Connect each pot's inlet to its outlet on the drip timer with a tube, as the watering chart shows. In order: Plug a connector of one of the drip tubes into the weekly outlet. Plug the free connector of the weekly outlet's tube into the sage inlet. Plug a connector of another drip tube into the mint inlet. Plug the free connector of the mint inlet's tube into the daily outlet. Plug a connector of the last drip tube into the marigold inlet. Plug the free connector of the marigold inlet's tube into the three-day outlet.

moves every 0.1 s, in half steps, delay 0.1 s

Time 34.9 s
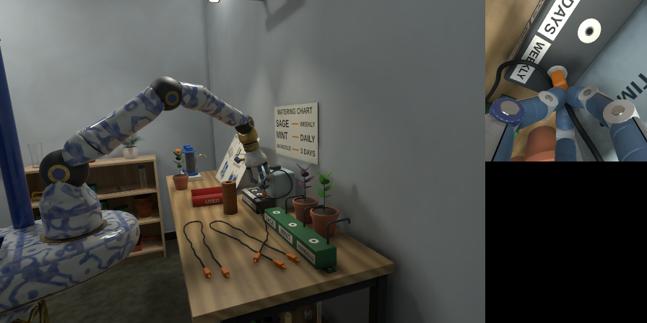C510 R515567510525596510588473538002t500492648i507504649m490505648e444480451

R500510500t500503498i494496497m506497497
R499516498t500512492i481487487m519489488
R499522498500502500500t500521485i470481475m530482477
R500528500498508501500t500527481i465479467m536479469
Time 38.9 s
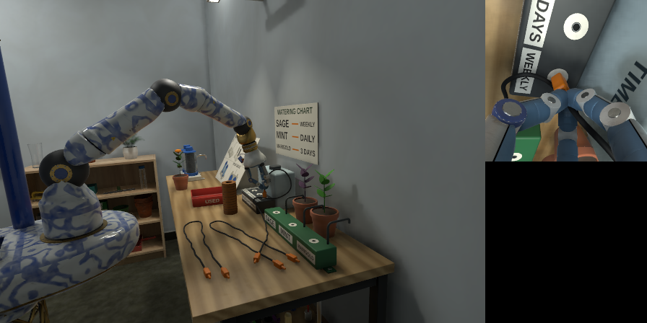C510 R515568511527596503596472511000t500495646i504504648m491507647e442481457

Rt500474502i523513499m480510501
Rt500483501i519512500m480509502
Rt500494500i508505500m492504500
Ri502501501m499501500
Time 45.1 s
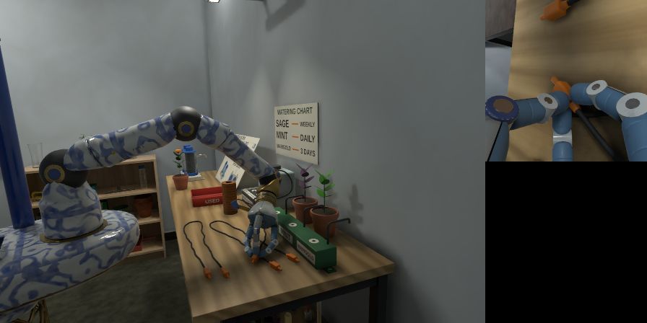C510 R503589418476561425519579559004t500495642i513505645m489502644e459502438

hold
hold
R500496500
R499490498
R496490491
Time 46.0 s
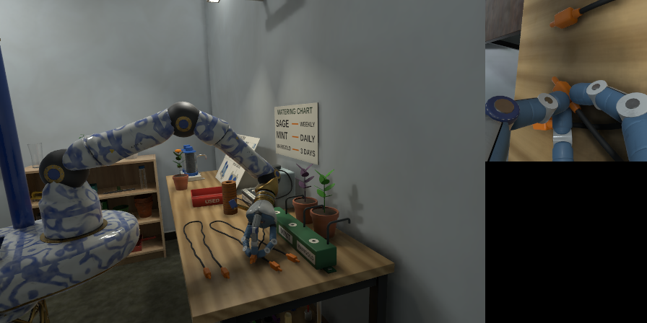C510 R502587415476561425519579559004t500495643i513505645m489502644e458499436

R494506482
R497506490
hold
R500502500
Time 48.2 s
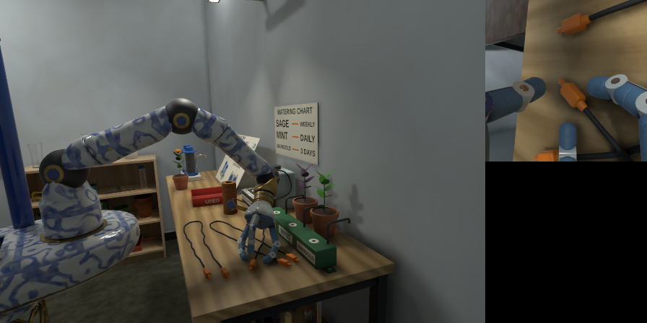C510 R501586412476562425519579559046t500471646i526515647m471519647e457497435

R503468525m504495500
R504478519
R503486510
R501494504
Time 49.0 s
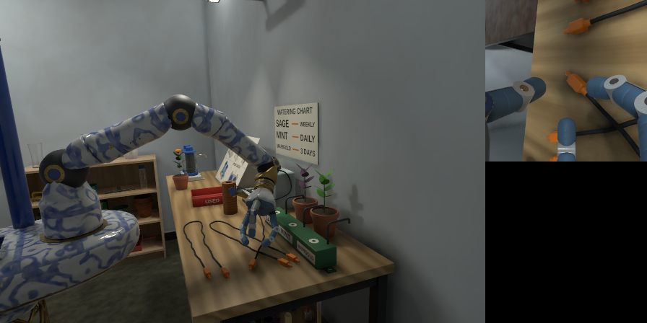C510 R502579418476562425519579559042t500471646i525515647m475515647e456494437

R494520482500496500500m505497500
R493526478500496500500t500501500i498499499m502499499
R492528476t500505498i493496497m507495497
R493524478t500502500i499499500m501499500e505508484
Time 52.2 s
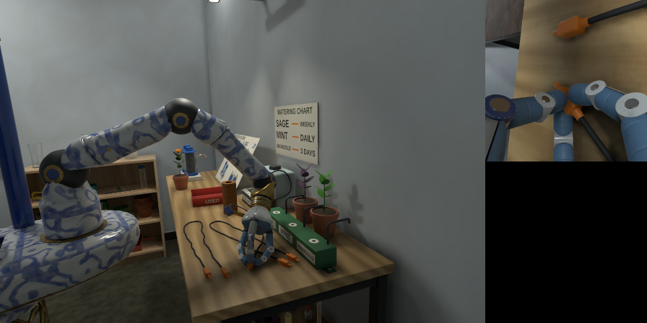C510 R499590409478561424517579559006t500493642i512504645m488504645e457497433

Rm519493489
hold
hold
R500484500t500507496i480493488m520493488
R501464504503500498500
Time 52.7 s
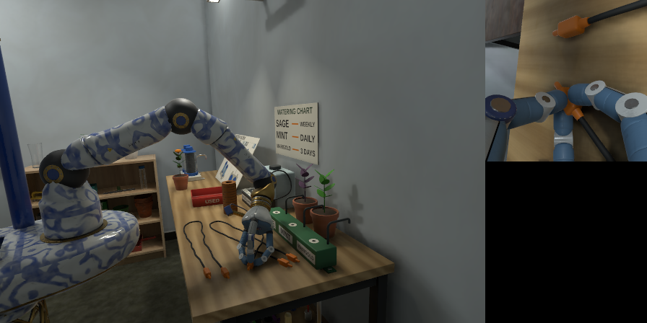C510 R499590409478561424517579559006t500492643i512504645m488504645e457497433

R506444515513504490500i479493488
R513432528524510482500m521493488
R517446540534514472500
R520466547541516467500
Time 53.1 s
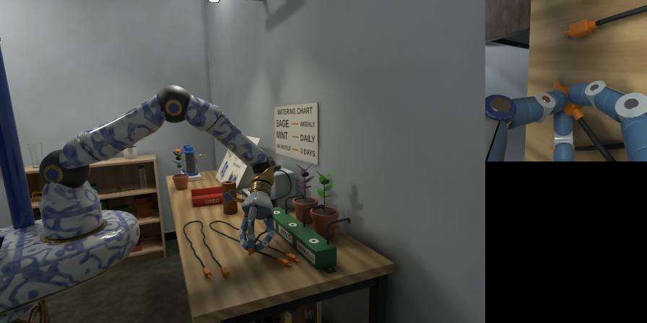C510 R500581412480567429523574564006t500493643i512504645m488504645e453487431

R520476555543518468500e469452461
R523476558545520467500i479494487
R524470562545520467500t500506497
R526464568543520468500m521494487
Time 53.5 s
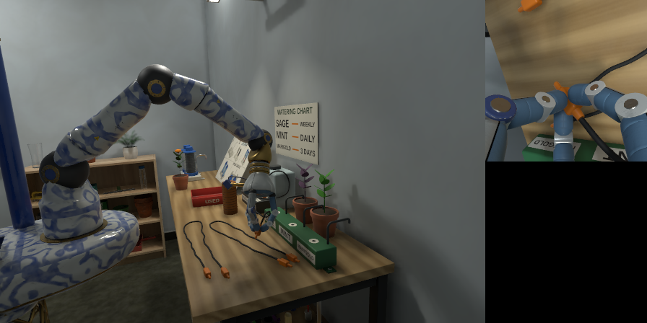C510 R506573425493591458549539578006t500493643i512504645m488504645e445475424

R525462574545520467500i478494487
R525464578546520468500
R525470581546518468500m522494487
R525478581546518468500
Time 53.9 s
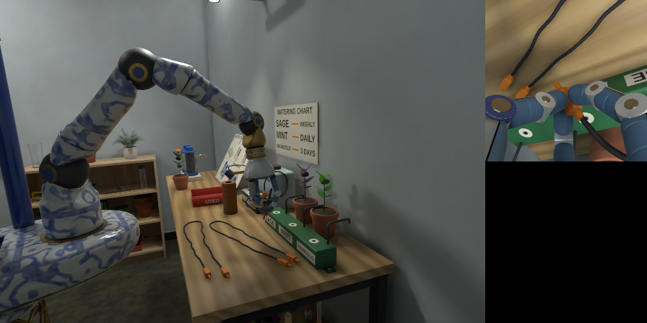C510 R512565442513599489565500576006t500493643i512504645m488504645e437467420

R523480578546520468500
R523484572546522468500
R520504565543520471500
R518526554538516477500
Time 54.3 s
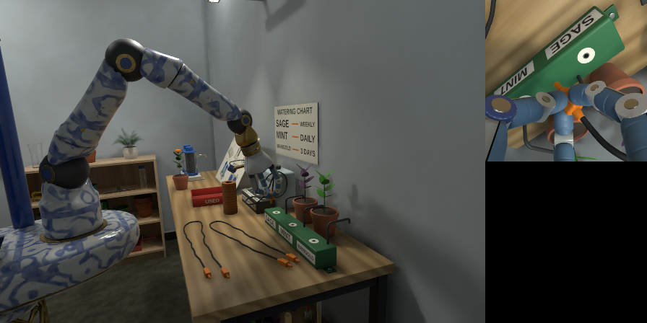C510 R518560460537591518571460558006t500493643i512504645m488504645e432462418

R509540533525510487500i478495487
R503542515512504493500
R500528503
R500510500t500505497i477495486
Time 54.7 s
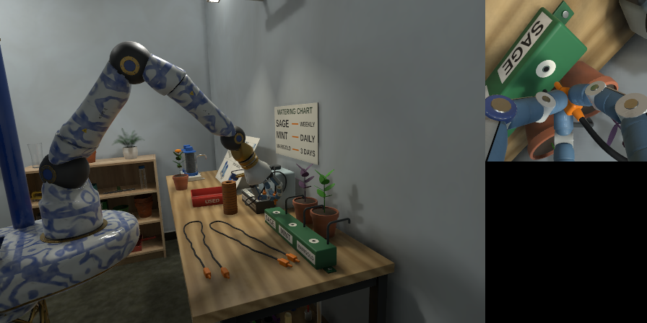C510 R521567468549582530570442543006t500493643i512504645m488504645e435465419

Rm523495486
hold
Rt500506497i476494485m524494485
R500504500499500498500i475493484m525493484
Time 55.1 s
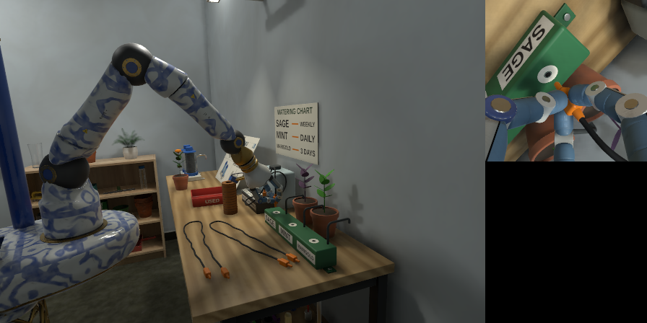C510 R521568468549581531569442543006t500493643i512504645m488504645e435465419

R500508500499500496500
R500512500498500494500
R500514497
R502512499498500497500
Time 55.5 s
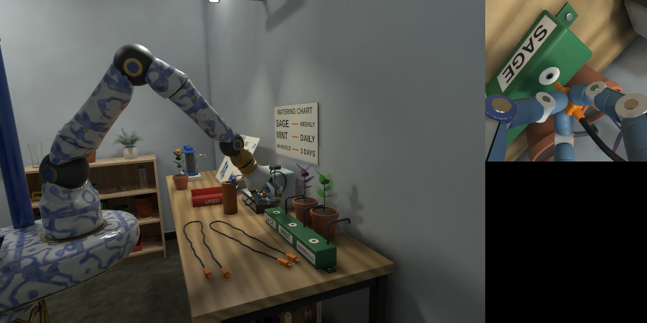C510 R521570468551580530568441543006t500493643i512504645m488504645e435465421

R500510500i474493483m526493484
hold
hold
hold
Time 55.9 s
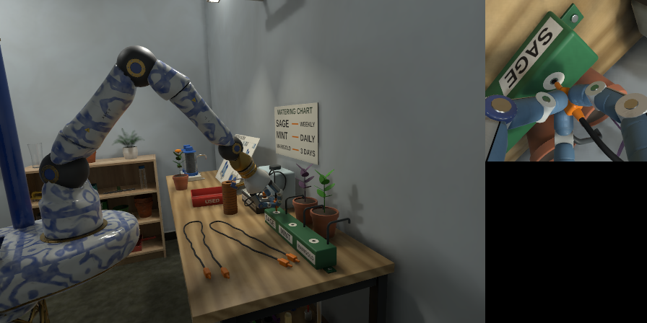C510 R521572468552580529567440544006t500493643i512504645m488504645e436465424

R499502498t500509495i470491479m530491479
R499504498502502499500t500510494i469490477m531490477
R499506498
R500508500t500509495
R500510500
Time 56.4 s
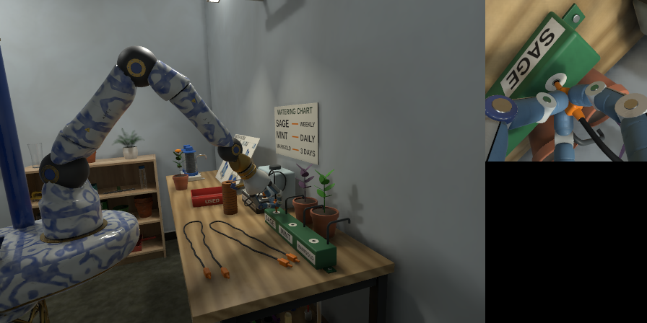C510 R521573468553579529567439543005t500493642i511504645m488504645e436466424

R500510500
R500512500
R500514500t500508496
Rt500507496i470491478m530491478
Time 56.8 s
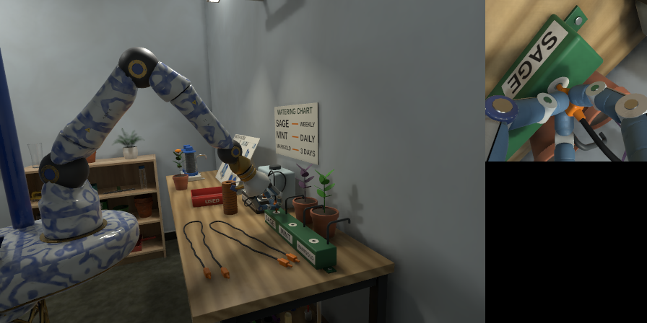C510 R521574468553579530567439543005t500494642i511505645m488505645e437466425

R503510500
hold
hold
R500504500t500505498i476492485m524492485
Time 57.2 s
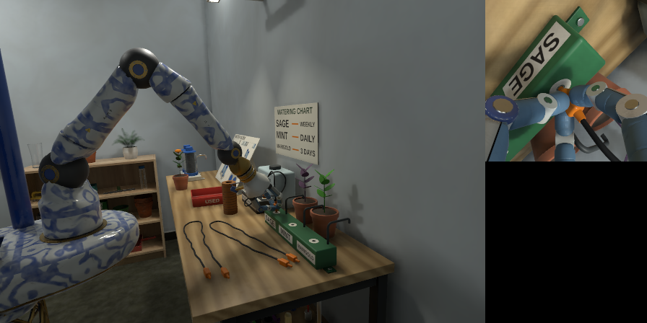C510 R521575468554579530567439543005t500494642i511505644m488505644e437467425

R500500500500500500500t500502499i491497496m509497496
R500500500t500499500i500501500m500501500
R500500500i501501500m499501500
R501498502498498501500t500498500i501501500m499501500
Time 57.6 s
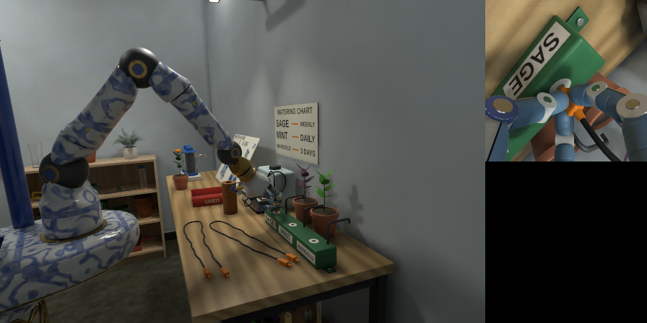C510 R521575468554579530567439543007t500494643i513506645m487506645e437466425

R503494500492494503500t500497500i501501500m499501500
R504490502480482507500i501501499m499501499
R505486504470472510500
R504484502465466513500
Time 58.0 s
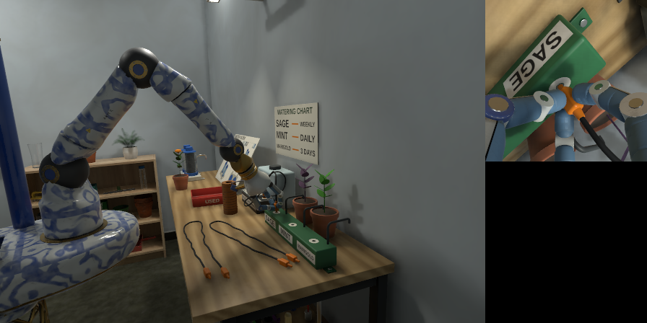C510 R521574468549583527565444551012t500491642i514507645m485507645e437467424

R505482504466464515500
R505482504469464518500i499499500e524526492
R505482504469464518500t500495502i501501501m500501501e527532500
R505486504471462519500t500493503i501502502e530534510
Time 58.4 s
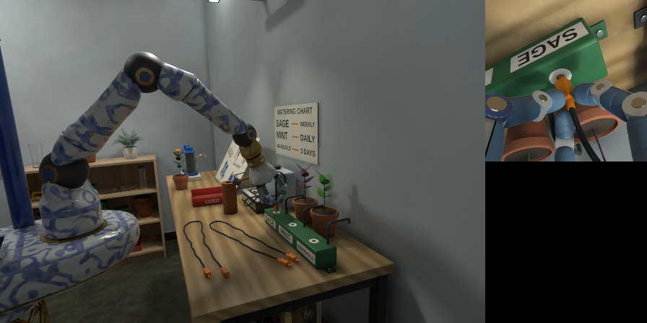C510 R522570468534593516552467579013t500490642i515507644m485507644e441470422

R504492505474462519500t500492503i502502502m499502502e530536517
R502498503479468518500t500495502i502502501
R501500502483476515500t500497501
R501500502490488507500t500498501
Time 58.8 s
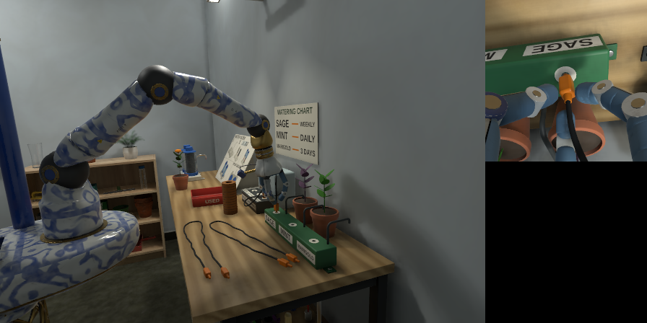C510 R522569469519598506534488593019t500483645i516509646m484509646e447478425

R500500500497496502500
hold
hold
Rt500502500i498499500m502499500
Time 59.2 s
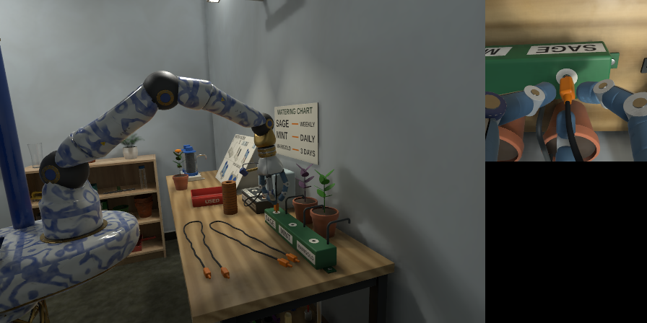C510 R522569469513599501526495596022t500481646i517509646m483509647e449480427

Rt500505500i496498500m504498500
Rm504498500
Rt500505500i496498500m504498500
Rt500505500i496498500m504498500
Rt500505500i496498500m504498500
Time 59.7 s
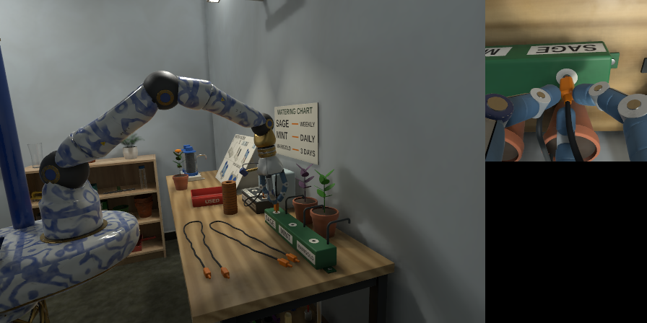C510 R522569469513599501526495596013t500486646i513507646m487507647e448480427

Rt500505500i496498500m505497500
Rt500505500i496498500m505497500
Rt500505500i496498500m505497500
Rt500505500i496497500m505497499
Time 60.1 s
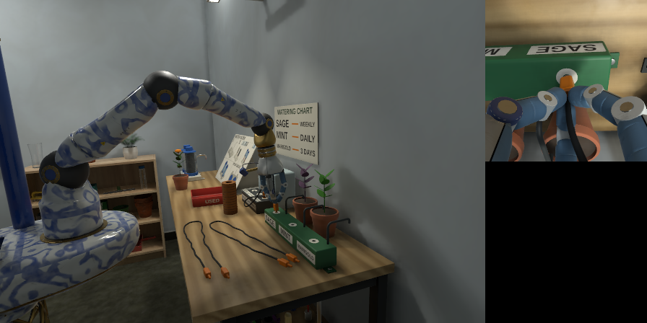C510 R522569469514599501526495596003t500492647i509505647m491505647e448480427

Rt500507497i492495496m509495495
Rt500508496i491495495m511494494
Ri490494495
R502506499t500508496
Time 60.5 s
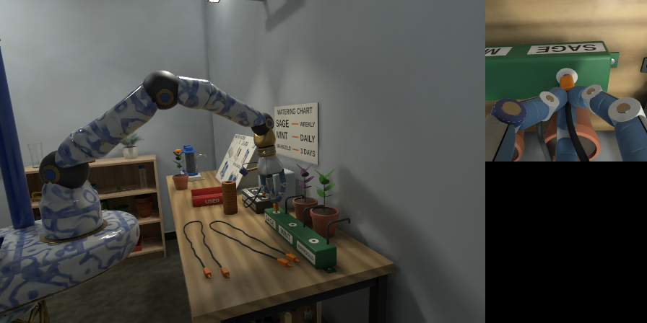C510 R522568469514599501526495596002t500493648i509505647m492505648e448480427

R500510497
R500516497500498500500
R499522498500496500500
R500526500500492500500
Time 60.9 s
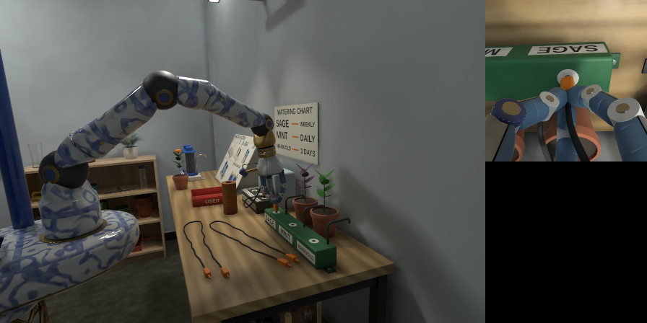C510 R522569468514599502525495597002t500493647i509505648m492505648e449480427

R502530499500486500500t500508496i490494494m512493494
R502536499500480503500t500509495i489494493m513492493
R502540499500478503500t500510495i488493493m514491493
R500538500500476503500t500511495i487493493m515491492
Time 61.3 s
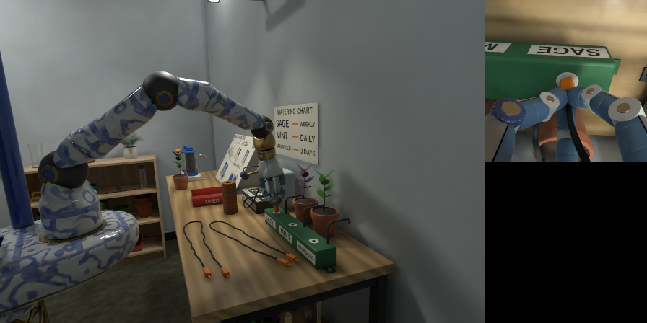C510 R522571468514599504514494599001t500493647i508504647m492505647e449481425

R500540500498476501500t500512494i486492492m516490491
R500538500500480503500i486491492m518490489
R500534500500486503500t500513493i486491492m521490488
R500526503
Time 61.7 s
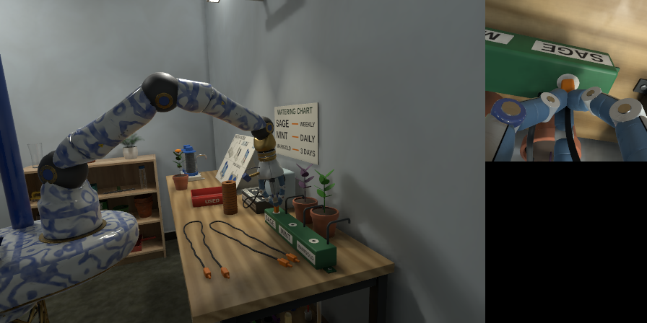C510 R522571468514599506498494600001t500494646i506505645m489504648e450482423

R500516503t500514492i485489491m523489486
R500506503500498503500t500515492i484489490m524489485
R501498502t500516491i483488489m525488484
R500496503t500517490i482488488m526488483
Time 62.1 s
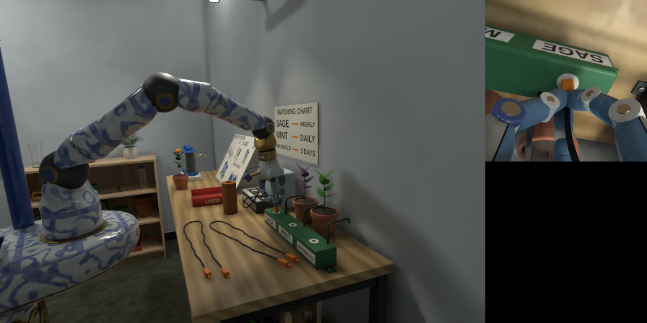C510 R522571468513599506496495600001t500494647i506505645m489503648e450482423

Rt500518490i481488487m527487482
R500498500t500519489i480487486m528487481
R500498500t500516491i483489489m525489484
Rt500512494i488492493m519492489
Rt500507496i494495496m514495493
Ri494495497
Rt500507497i494496497m513495494
Rt500501498i499498498m508498495
R500498500t500491499i507504500m498504497
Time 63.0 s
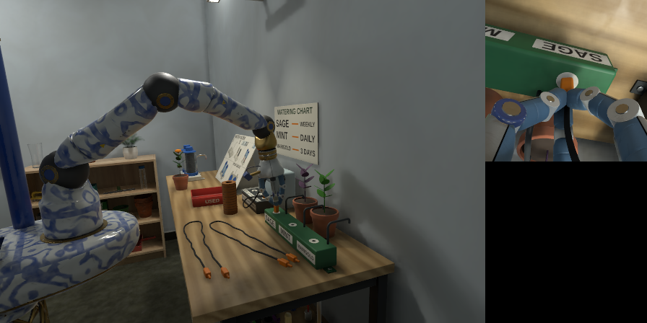C510 R522570468513599506496495600001t500493647i506504646m489503649e450482423

Rt500484499i513507500m492508497
Rt500484500i514508501m490509498
Rt500490500i510505501
Rm495503500
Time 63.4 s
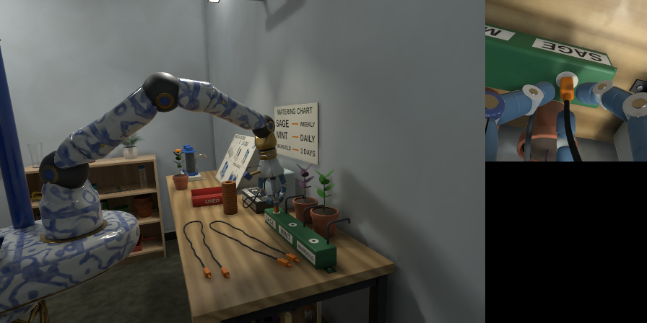C510 R522570468513599506496495600026t500478646i518510646m482510646e449482423

Ri501501500
hold
Rm500500501
R500496500
R497484500
R494468499
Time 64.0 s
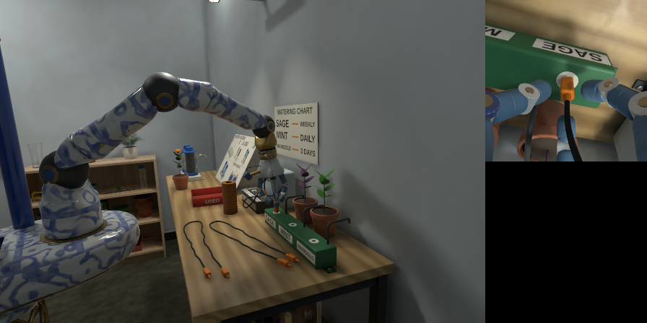C510 R522570468513599506496495600032t500476646i520512646m479512647e449482423

R492442496
R489416496
R490404493497500500500e475468496
R489412488492496499500e477472499
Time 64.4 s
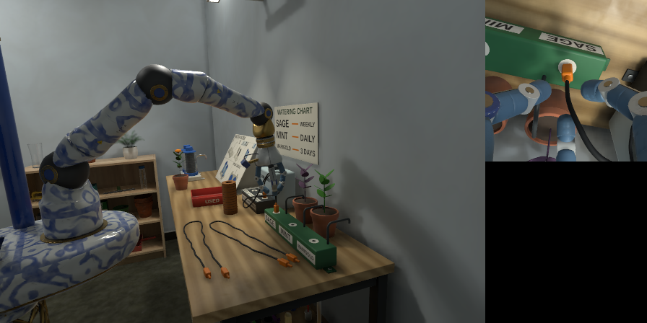C510 R521558468513599506496495600032t500476646i520512646m479512647e445476422

R488458474480488497500
R485508459468482494500
R483542440460476490500
R483554426454474489500
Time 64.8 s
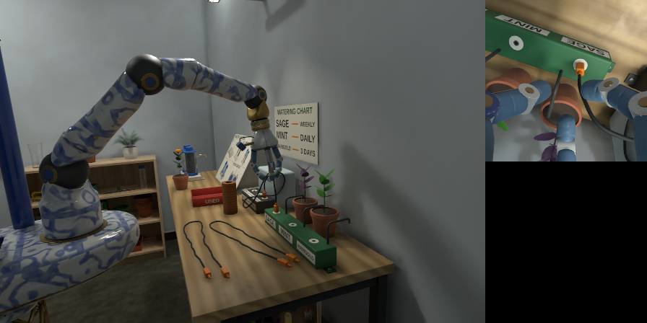C510 R518548462516598493488509599032t500476646i520512646m479512647e441470423

R480562423453472490500
R478566429454470492500
R478562434455468493500
R481558437457466492500
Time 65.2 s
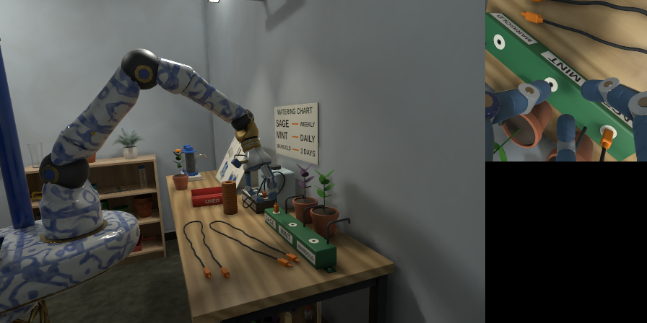C510 R514561445528590465470542585032t500476646i520512646m479512647e437467426

R491566437461470494500e515514514
R500572440468476497500e530530510
R510564456479484498500e532534506
R511548472490494497500
